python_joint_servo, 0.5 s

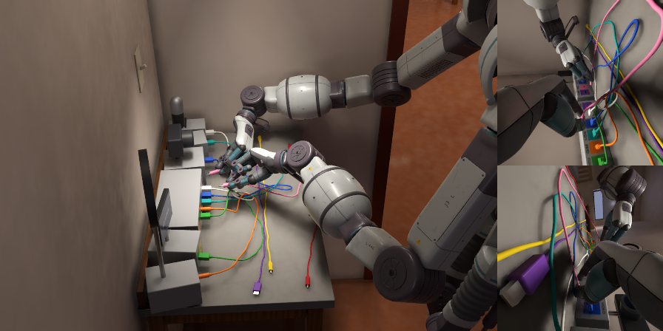R joints 39 26 -24 58 101 -71 -145, 765 -197 18, 62 46 -63, -47 86 17, 3, tips 20 42 153, 24 76 155, 8 54 93. L joints 32 21 -55 101 -21 -47 -7, 689 -40 86, 78 32 -53, -44 89 -11, 0, tips 19 -44 153, 24 -70 155, 9 -55 83. Torso joints 564. Base. Camera 327 1274 1084, 19 -80 -57, -98 -21 -4
right.servo_j([0.687, 0.459, -0.422, 1.016, 1.771, -1.237, -2.536])
right.gripper.move(0.003)
right.move_thumb(0.020, 0.042, 0.153)
right.move_index(0.024, 0.076, 0.155)
right.move_middle(0.008, 0.054, 0.093)
left.servo_j([0.555, 0.365, -0.966, 1.759, -0.361, -0.820, -0.117])
left.gripper.move(0.000)
left.move_thumb(0.019, -0.044, 0.153)
left.move_index(0.024, -0.070, 0.155)
left.move_middle(0.009, -0.055, 0.083)
torso.move(0.564)
base.move(0.000, 0.000, 0.000)

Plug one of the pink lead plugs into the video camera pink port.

right.servo_j([0.643, 0.450, -0.382, 1.047, 1.784, -1.187, -2.613])
right.gripper.move(0.000)
right.move_thumb(0.021, 0.046, 0.153)
right.move_index(0.025, 0.070, 0.155)
right.move_middle(0.008, 0.055, 0.093)
left.servo_j([0.558, 0.364, -0.966, 1.758, -0.359, -0.820, -0.118])
left.move_thumb(0.020, -0.051, 0.151)
left.move_index(0.025, -0.064, 0.154)
